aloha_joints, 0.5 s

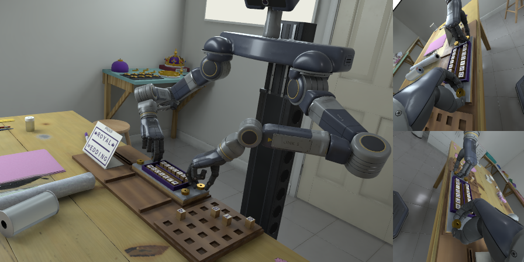R joints 71 52 -88 109 78 -71 -38, 403 -145 51, 2 5 -100, 34 94 6, 19, tips 14 31 124, 24 64 125, 6 65 125, -10 40 60, -21 40 54. L joints 63 68 -101 114 71 -50 -9, 402 103 51, 3 -4 -100, -49 87 -5, 19, tips 16 -31 124, 24 -65 125, 6 -64 125, -10 -40 61, -21 -40 55. Torso joints 487. Base. Camera 1062 742 530, -66 -69 -32, -74 66 10
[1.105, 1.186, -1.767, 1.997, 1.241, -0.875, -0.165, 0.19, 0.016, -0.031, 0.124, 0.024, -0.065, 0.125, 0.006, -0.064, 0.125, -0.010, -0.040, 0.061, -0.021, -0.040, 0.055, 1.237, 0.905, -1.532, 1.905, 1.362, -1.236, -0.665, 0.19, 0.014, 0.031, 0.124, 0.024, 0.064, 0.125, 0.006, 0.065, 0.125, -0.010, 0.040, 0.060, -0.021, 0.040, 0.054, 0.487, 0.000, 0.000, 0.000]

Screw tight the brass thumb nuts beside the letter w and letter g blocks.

[0.808, 1.221, -1.593, 1.541, 1.907, -1.341, -1.341, 0.04, 0.016, -0.040, 0.122, 0.023, -0.060, 0.124, 0.006, -0.058, 0.123, -0.010, -0.041, 0.057, -0.021, -0.040, 0.052, 1.374, 0.578, -1.754, 2.224, 0.356, -1.363, 0.397, 0.04, 0.017, 0.041, 0.121, 0.023, 0.057, 0.123, 0.006, 0.060, 0.123, -0.010, 0.041, 0.057, -0.021, 0.041, 0.052, 0.487, 0.000, 0.000, 0.000]
